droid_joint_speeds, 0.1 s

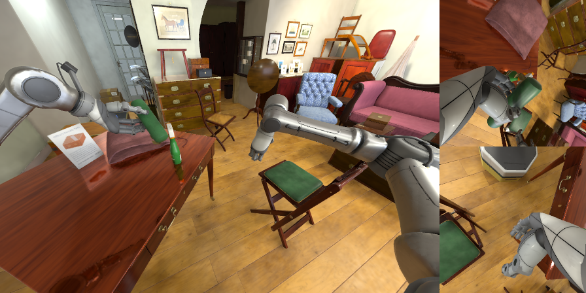R joints 64 64 -52 114 80 -90 -71, 656 -299 761, 57 -40 -72, -40 63 -67, 71, tips 11 7 134, 24 94 135, 6 95 135, -11 95 131. L joints 57 61 -19 101 -94 80 -40, 648 174 958, 39 -90 -21, -36 -36 86, 30, tips 15 -28 133, 26 -75 135, 8 -75 135, -10 -72 131. Torso joints 445. Base. Head -9 34. Camera 143 -13 1161, 81 -12 -57, -15 -99 0

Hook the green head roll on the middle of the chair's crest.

[0.24, 0.00, 0.41, -0.18, 0.82, -0.05, -0.31, 0.31, 0.000, 0.000, 0.000, 0.000, 0.000, 0.000, 0.000, 0.000, 0.000, 0.000, 0.000, 0.000, -0.03, -0.31, 0.01, 0.22, -0.33, -0.45, 0.62, 0.85, 0.000, 0.000, 0.000, 0.000, 0.000, 0.000, 0.000, 0.000, 0.000, 0.000, 0.000, 0.000, 0.000, 0.000, 0.000, 0.00, 0.00, 0.00]
